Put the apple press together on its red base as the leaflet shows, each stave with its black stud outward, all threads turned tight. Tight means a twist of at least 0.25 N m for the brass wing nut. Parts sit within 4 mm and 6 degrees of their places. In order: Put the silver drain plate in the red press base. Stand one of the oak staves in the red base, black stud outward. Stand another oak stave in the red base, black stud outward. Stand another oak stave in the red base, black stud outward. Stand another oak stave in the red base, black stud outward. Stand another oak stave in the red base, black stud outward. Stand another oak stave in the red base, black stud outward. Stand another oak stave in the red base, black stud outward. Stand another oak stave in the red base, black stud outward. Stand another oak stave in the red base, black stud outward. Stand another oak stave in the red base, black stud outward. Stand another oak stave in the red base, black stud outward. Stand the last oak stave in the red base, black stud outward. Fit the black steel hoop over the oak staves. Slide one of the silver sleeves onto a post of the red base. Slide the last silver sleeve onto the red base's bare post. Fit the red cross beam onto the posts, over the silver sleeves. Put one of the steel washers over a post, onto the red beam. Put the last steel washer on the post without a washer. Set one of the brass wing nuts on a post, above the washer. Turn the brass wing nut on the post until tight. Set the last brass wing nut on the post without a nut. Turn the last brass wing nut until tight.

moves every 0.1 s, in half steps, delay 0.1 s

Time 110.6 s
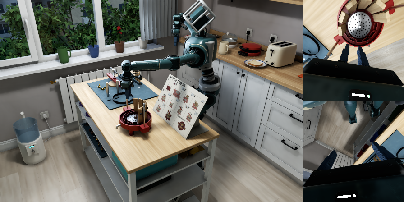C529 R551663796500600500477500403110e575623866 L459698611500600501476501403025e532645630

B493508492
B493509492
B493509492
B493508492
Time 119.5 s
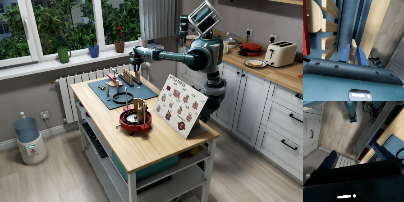C529 R564662783500600500467500405110e594622850 L460720775491598515586500551014e507657706

hold
hold
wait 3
L500484500
L500464500
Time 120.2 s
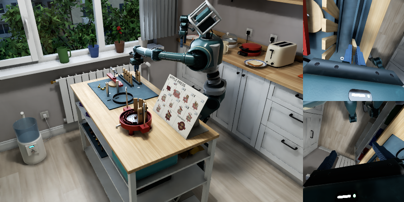C529 R564662783500600500467500405110e594622850 L460720775491598515586500551011e507657706

L500436500
L500416500
L500402500
L500400500498500501500
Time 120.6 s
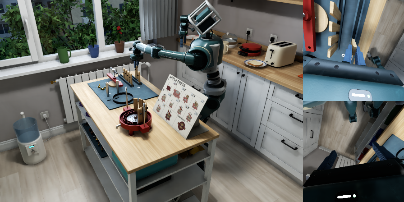C529 R564662783500600500467500405110e594622850 L460705775491598515586500552011e507648705

L500404500
L500414500
L498438501
L500462500
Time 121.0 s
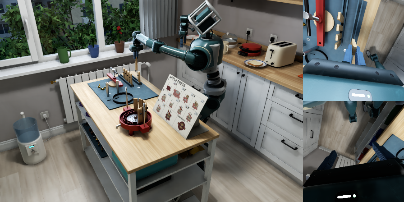C529 R564662783500600500467500405110e594622850 L460686775490598515586501552011e510640708

L500482500
hold
hold
hold
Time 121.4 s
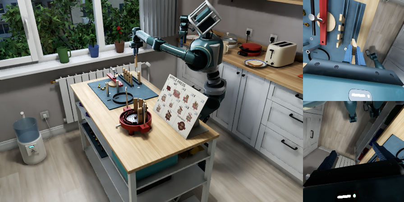C529 R564662783500600500467500405110e594622850 L460682775490598515586501551011e510639709

B497502497
B488508490
B476517480
B466525471
B459530465
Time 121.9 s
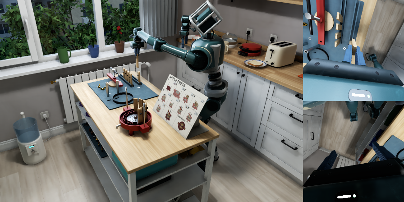C529 R571663778501600500464500407110e607623842 L466683775491599515588501548011e516639705

B456531463
B459530465
B466525471
B475518479
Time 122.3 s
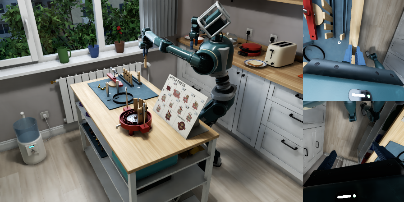C529 R589662763500600500454500411110e630622824 L484682771492598516592501539011e525639697

B487509489
hold
hold
hold
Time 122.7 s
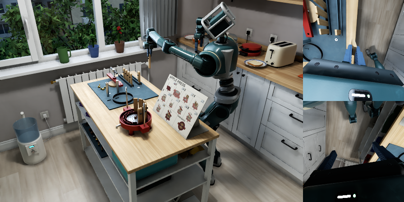C529 R593662759500600500452500413110e634622820 L489682770493598516593501536011e527639695

hold
hold
hold
hold
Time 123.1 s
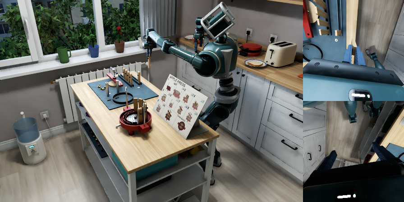C529 R593663759500600500452500412110e634622821 L489683770493598516593501536011e527639696

hold
L497496482500504500500
L494494462500510500500
L485488432500518500500
L483486409500526500500
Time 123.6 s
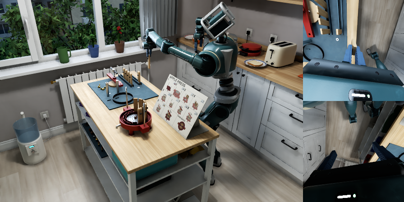C529 R593663759500600500452500412110e634623821 L488682765494598516595501531011e522638686

L481482395499530498500
L481482393499530498500
L481482393499530498500
L480484391500530500500
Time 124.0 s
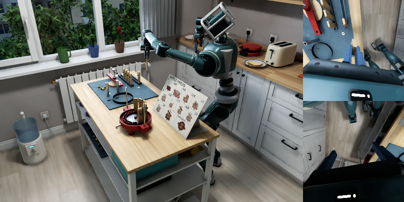C529 R593663759500600500452500412110e634623821 L484678743497598518599501511011e515637663

L479484394500530500500
L479484394498530499500
L481484395498530499500
L481482395500530500500
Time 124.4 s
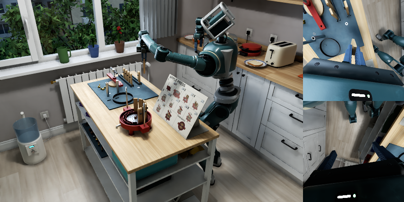C529 R593662759500600500452500412110e634623821 L480675720501598517599501488011e514638645

L481482393500530500500
L478484392498528499500
L479484394498530499500e518498439
L479482394500530500500
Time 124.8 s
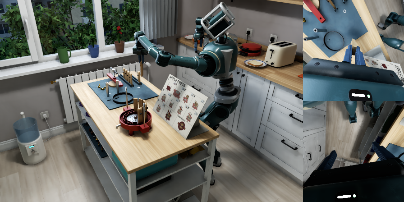C529 R593662759500600500452500412110e634623821 L476672697505598517594500467011e517639630

L481482393500530500500
L479484394498530501500
L479484394498530499500
L479484394498530499500
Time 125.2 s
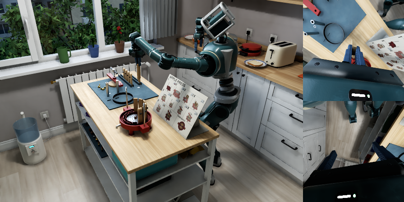C529 R593662759500600500452500412110e634622821 L471668675509598515585501447011e521640620

L478484392500530500500
L479484394500528500500
L481484393498528501500e515480481
L479484394498530501500e518462489
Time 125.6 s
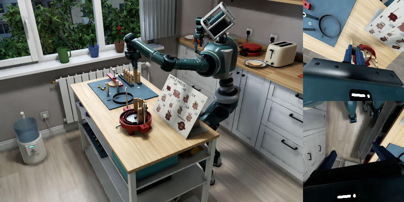C529 R593662759500600500452500412110e634623821 L467665652513598513571500430011e524639615

L479486394498530501500e515460496
L479496394498530501500e507468504
L481516402498524501500e501490502
L483538416498516501500e497510497
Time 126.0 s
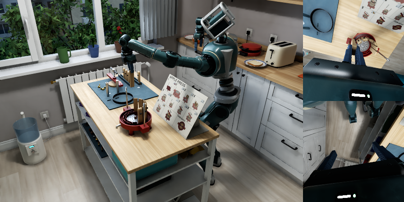C529 R593663759500600500452500412110e634623821 L463663629515598510555501416011e526633615

L487570447e501530481
L494594477500502500500e506542469
L499606496e509542466
L500606500
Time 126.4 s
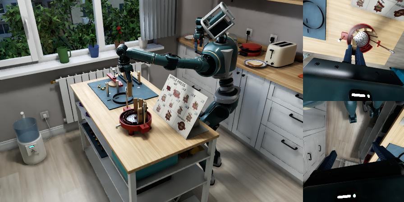C529 R593662759500600500452500412110e634622821 L461679619515598509551500414011e527640610

L501596502
L501580502
L500554500
L500534500
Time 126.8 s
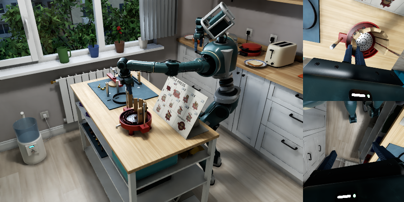C529 R593662759500600500452500412110e634622821 L461698619515598509551500414011e527646606

hold
L500504500
L500500500
hold
hold
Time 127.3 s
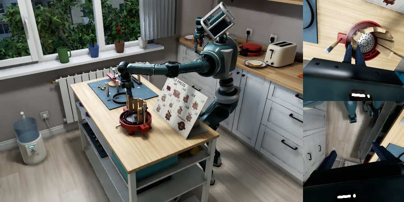C529 R593662759500600500452500412110e634622821 L461701619515598509551500414011e528647606

hold
L498506501
L498512501501500502500
L499516502
L500518500
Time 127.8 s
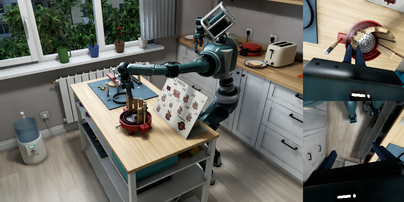C529 R593662759500600500452500412110e634622821 L461703619514599509551501414011e528648606

L500522500
L500524500
L500522500
L500516500
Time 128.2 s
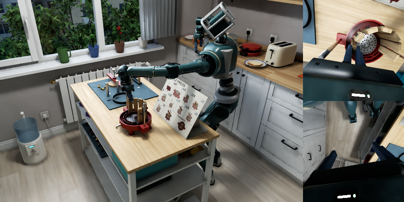C529 R593662759500600500452500412110e634622821 L461708619514599509551501414011e527649606

L500508500
hold
hold
L500500500500500500514
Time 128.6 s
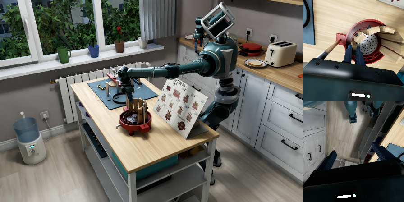C529 R593662759500600500452500412110e634622821 L461709619514599509551501414011e527650606

hold
hold
hold
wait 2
L500484500
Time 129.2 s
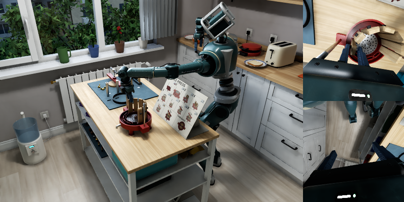C529 R593662759500600500452500412110e634622821 L461709619514599509551501414025e527650606

L500464500
L500434500
L500412500
L500404500
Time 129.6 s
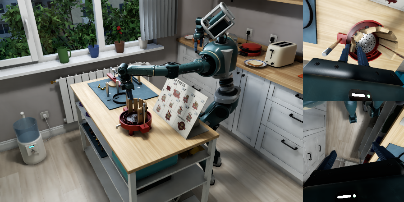C529 R593662759500600500452500412110e634622821 L461699619514599509551501414025e528646606

L500412500e496464516
L498434501
L500460500
L500482500
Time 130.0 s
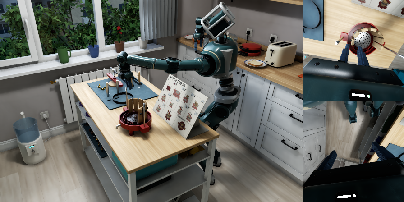C529 R593662759500600500452500412110e634622821 L461683620514599510551501414025e527640609

hold
hold
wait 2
B501499501
B507495506
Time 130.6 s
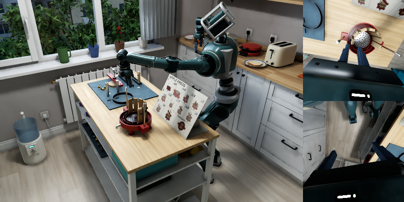C529 R593662759500600500452500412110e634622821 L461681620514598510551501414025e527640609

B517488515
B529481525
B539474533
B544471537
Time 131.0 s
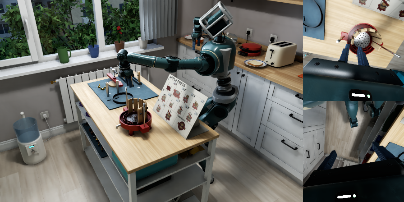C529 R585662766500600500456500410110e620622832 L461681620514598510555501417025e527640614

B544471537
B539474533
B531479527
L501500498 B519487517
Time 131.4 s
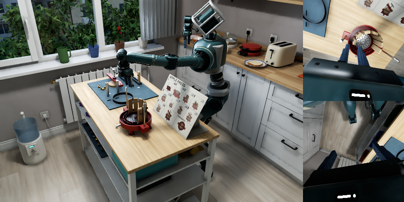C529 R568663781500600500466500406110e597622849 L459681622513598512564501423025e526640623

B507495507
hold
hold
hold
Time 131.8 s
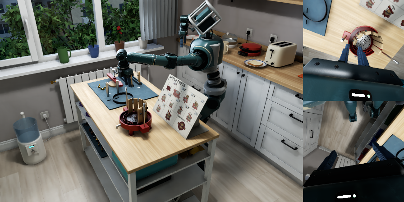C529 R565662783500600500468500405110e594622850 L460681622512598512565501424025e526640623

hold
hold
hold
L501504518500494500500
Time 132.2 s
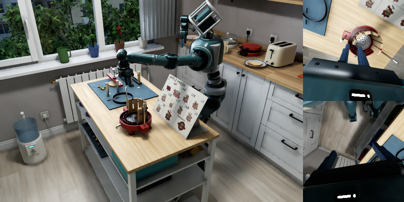C529 R565662783500600500468500405110e594622850 L460681622513598512565501424025e526640623

L502506543498488501500
L504512574499480502500
L507516598499472502500
L506518612499468502500
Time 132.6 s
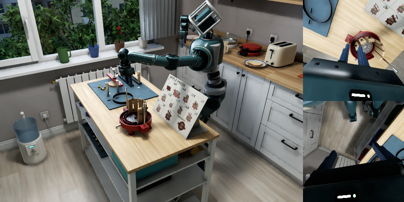C529 R565662783500600500468500405110e594622850 L460684636510599512575501434025e528641621

L505518615499468502500
L505520615499468502500e487490514
L505520615497468503500
L507518614497468503500
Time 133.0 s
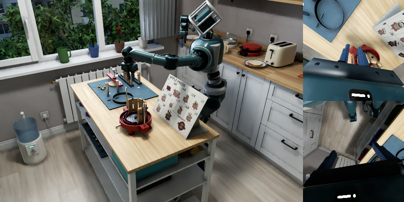C529 R565662783500600500468500405110e594622850 L461688660505599511589501454025e526640624

L507518614498466501500
L506518612498466501500
L505520613498468501500
L505520613498468501500e464482558
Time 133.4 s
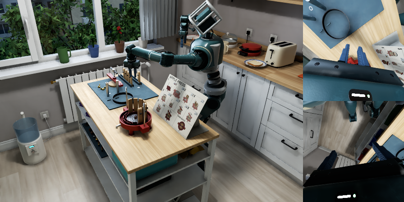C529 R565662783500600500468500405110e594622850 L462692685502600509597500476025e519638633

L506520612498468501500
L506518610496468501500
L506518612496466501500
L506518612498466501500
